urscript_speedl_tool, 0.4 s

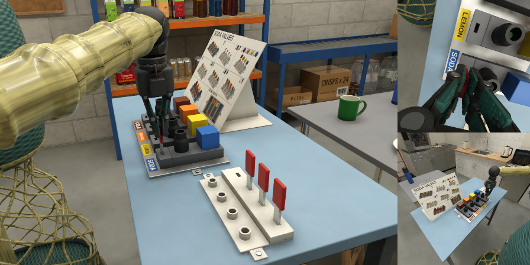R -107 295 677, 1 100 0, 95 -1 30, 7. Base. Camera 405, -1 42 91, 100 4 0

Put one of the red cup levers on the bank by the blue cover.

speedl(in_tool([-0.002, 0.000, 0.012, 0.00, 0.00, 0.00]), a=5)
rq_move(255)
set_base([0.000, 0.000, 0.000])
